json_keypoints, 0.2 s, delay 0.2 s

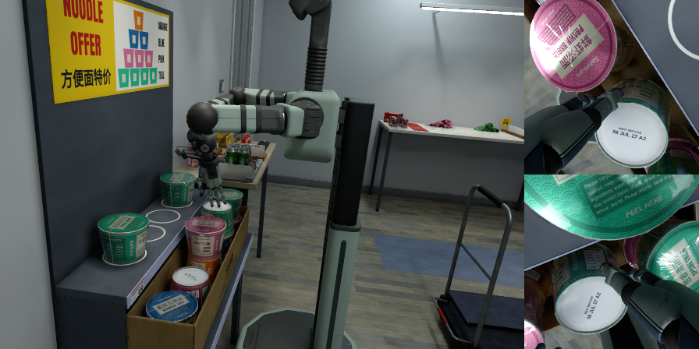R 406 -3 306, -44 78 -44, -17 -56 -81, 36, tips 58 74 73, 28 118 83, 4 127 88, -19 120 84. L 388 28 310, 12 -81 -57, 38 -50 78, 34, tips 58 -74 73, 28 -118 83, 5 -124 91, -19 -120 84. Base. Camera 57 1338 773, 11 -95 -29, -99 -13 7
{"right": {"points": [458.9, -96.6, 358.8, 410.7, 12.6, 328.5, 401.1, -18.4, 283.1], "thumb": [57.6, 74.0, 72.9], "index": [28.2, 117.8, 83.2], "middle": [4.4, 127.1, 88.2], "ring": [-19.1, 119.8, 83.8]}, "left": {"points": [373.4, 125.3, 378.6, 398.0, 14.4, 331.4, 377.5, 41.3, 288.8], "thumb": [57.9, -74.0, 72.7], "index": [28.5, -118.0, 83.2], "middle": [4.5, -124.2, 91.3], "ring": [-18.7, -119.6, 84.0]}, "base": [0.0, 0.0, 0.000]}

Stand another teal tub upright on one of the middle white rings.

{"right": {"points": [458.4, -94.4, 300.4, 410.2, 15.0, 270.2, 400.6, -16.3, 224.6], "thumb": [57.2, 74.1, 72.7], "index": [28.5, 118.6, 83.2], "middle": [4.4, 126.8, 88.7], "ring": [-19.1, 119.6, 84.2]}, "left": {"points": [372.5, 125.1, 320.5, 397.1, 14.2, 273.2, 376.5, 41.2, 230.6], "thumb": [57.8, -74.2, 72.6], "index": [28.5, -117.9, 83.3], "middle": [4.4, -126.4, 88.2], "ring": [-18.6, -119.1, 84.2]}, "base": [0.0, 0.1, 0.000]}
